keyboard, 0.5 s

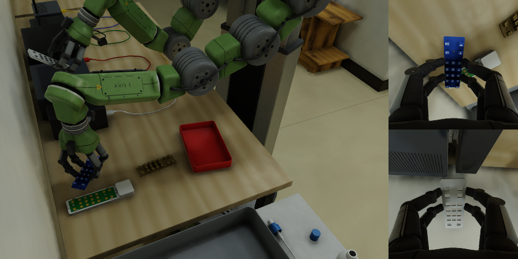R -379 564 913, -57 74 -34, 52 0 -86, 39, tips 19 -26 145, 18 28 146, -18 28 146, -18 -27 145. L -256 709 625, 0 100 0, 98 0 -19, 28, tips 19 22 146, 18 -22 146, -18 -23 146, -18 21 146. Base. Camera 1555, 3 66 75, 100 -4 0

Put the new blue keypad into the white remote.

R> x15 L> d14 f15 s41 e37 x15
